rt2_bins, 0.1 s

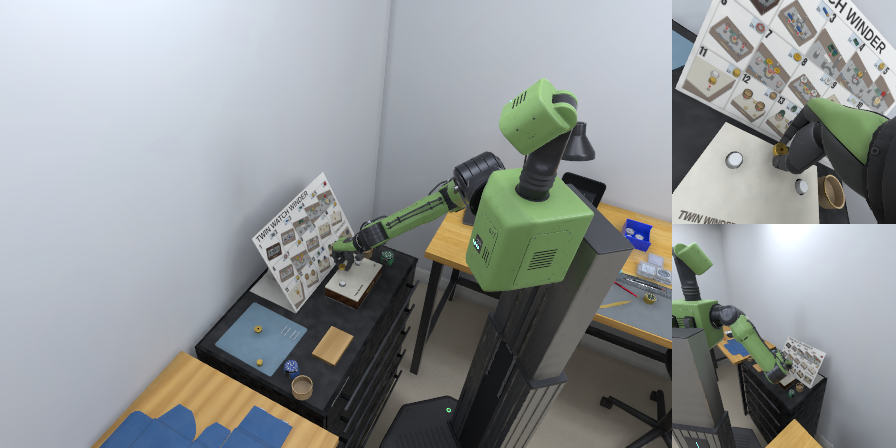R 340 -430 956, 1 -3 -100, 66 -75 3, 10, tips 15 29 125, 15 62 126, 7 45 62, -10 43 56. Base. Camera 637 688 2147, -18 -73 -66, -97 22 2

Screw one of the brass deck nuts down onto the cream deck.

0 128 128 126 129 129 129 255 128 128 128 128 128 128 128 128 128 128 128 128 128 128 128
